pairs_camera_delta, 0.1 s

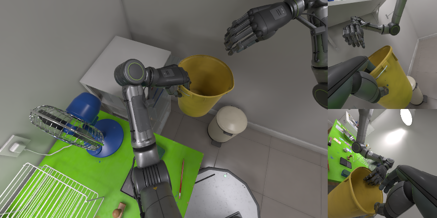R 257 -213 533, -46 32 83, -79 28 -54, 36, tips 18 29 148, 25 82 149, 5 83 149, -15 83 145, -33 86 130. L 74 -65 608, 31 35 88, -88 46 13, 0, tips 19 -46 148, 28 -62 149, 5 -61 148, -15 -61 145, -30 -70 129. Camera 1542, -4 -42 -91

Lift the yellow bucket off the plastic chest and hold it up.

R: position x=-3 y=+4 z=+3 rotation rx=-10.5 ry=+10.1 rz=+0.4 grip=+1 thumb thumb_x=+0 thumb_y=+0 thumb_z=+0 index index_x=+0 index_y=+0 index_z=+0 middle middle_x=+0 middle_y=+0 middle_z=+0 little little_x=+0 little_y=+0 little_z=+0 | L: position x=+0 y=+0 z=-2 rotation rx=+0.4 ry=+0.4 rz=-0.2 thumb thumb_x=-8 thumb_y=-34 thumb_z=-17 index index_x=-6 index_y=+21 index_z=-10 middle middle_x=+0 middle_y=+4 middle_z=-2 ring ring_x=+2 ring_y=+8 ring_z=-4 little little_x=+1 little_y=+2 little_z=-1
